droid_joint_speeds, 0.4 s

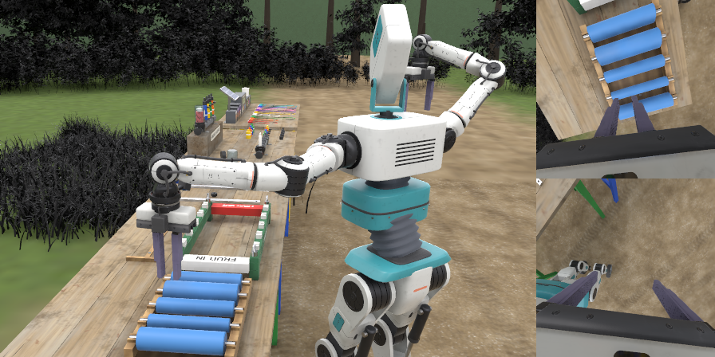R joints 8 130 19 96 -45 108 -162, 311 -401 427, 0 0 -100, 0 -100 0, 128. L joints 88 128 -79 55 85 -99 -117, -54 788 167, 0 0 -100, -70 -72 0, 29. Torso joints 370. Base. Camera -1050 1122 721, 82 -50 -29, -52 -86 1

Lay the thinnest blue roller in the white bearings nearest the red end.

[0.00, 0.00, 0.00, 0.00, 0.00, 0.00, 0.00, 0.00, 0.00, -0.02, 0.00, -0.01, 0.00, 0.00, 0.01, 0.77, 0.000, -0.031, -0.001, 0.142]
